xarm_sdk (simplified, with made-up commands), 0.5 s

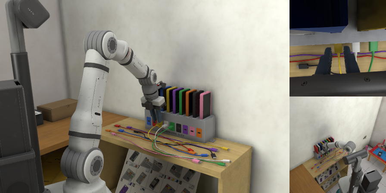R 516 284 76, 26 11 -96, 38 -92 0, 22. Camera -184 -921 532, 45 86 -24, 88 -47 -4
arm.set_servo_cartesian([515.9, 283.6, 75.7, 179.9, -16.4, 22.4])
arm.set_gripper_position(169)

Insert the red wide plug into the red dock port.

arm.set_servo_cartesian([499.1, 300.0, 87.2, 179.6, -15.7, 42.4])
